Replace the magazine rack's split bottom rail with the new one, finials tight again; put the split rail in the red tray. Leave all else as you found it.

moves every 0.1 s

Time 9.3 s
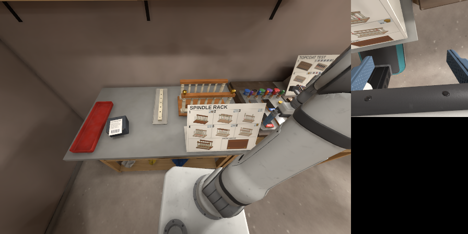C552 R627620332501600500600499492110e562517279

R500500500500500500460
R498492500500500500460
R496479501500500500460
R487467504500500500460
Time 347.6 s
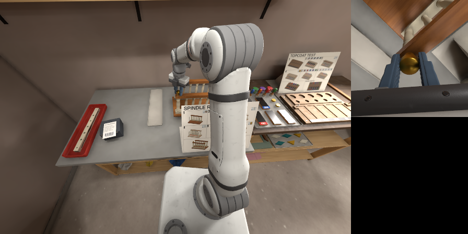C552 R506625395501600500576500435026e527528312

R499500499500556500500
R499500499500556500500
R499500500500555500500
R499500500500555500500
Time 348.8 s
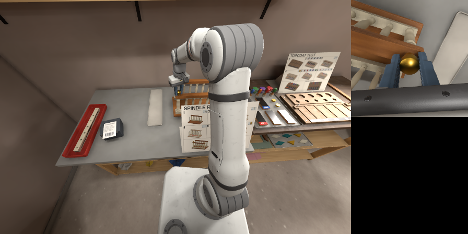C552 R506625395500600500411500455026e527528312

R499501500500477500510
R500501500500453500500
R500501500500444500500
R500500500500444500500
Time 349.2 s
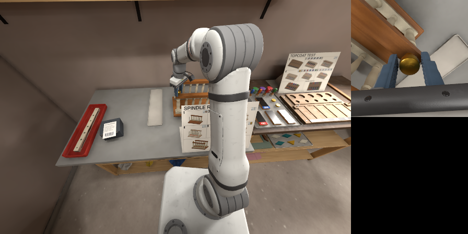C552 R506625395500600500447500415036e527528312

R500499499500444500500
R500499500500445500500
R500500500500445500500
R500500500500444500500
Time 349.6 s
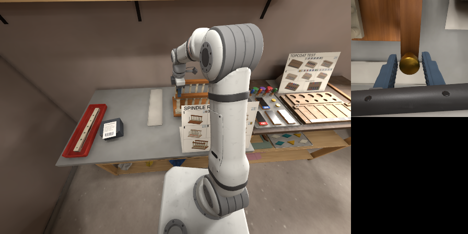C552 R506625395501600500528500404036e527528312

R500500500500444500500
R500500500500445500500
R500500500500445500500
R500500500500445500500
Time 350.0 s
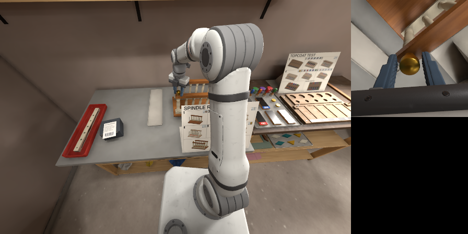C552 R506625395501600501590500456036e527528312

R500499500500444500500
R500499500500444500500
R500500500500445500500
R500500500500445500500
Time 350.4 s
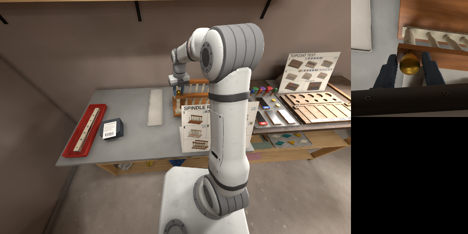C552 R506625395500600501593499538036e527528312

R500500500500445500500
R500500499500444500500
R500500499500444499500
R500499500500445499500
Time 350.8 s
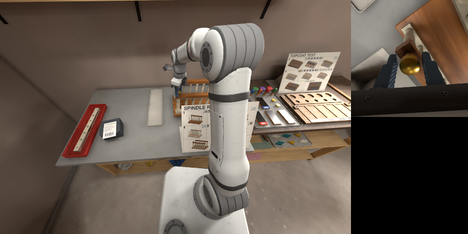C552 R506625395500600501534499594036e527528312

R500499500500445500500
R500500500500444500500
R500500500500444500500
R500500500500445500500
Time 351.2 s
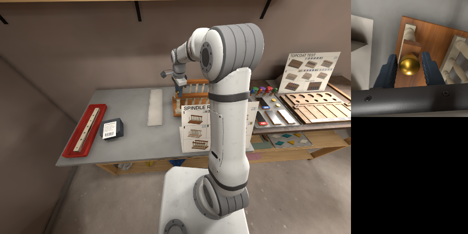C552 R506625395500600501453500588036e527528312

R500500500500445500500
R500500500500445500500
R500500500500444500500
R500500500500452500464
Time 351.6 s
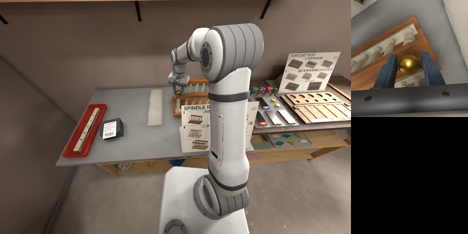C552 R506625395500600501403500524036e527528312

R500499500500491500500
R500499500500533500500
R500500499500552500500
R499500499500555500500
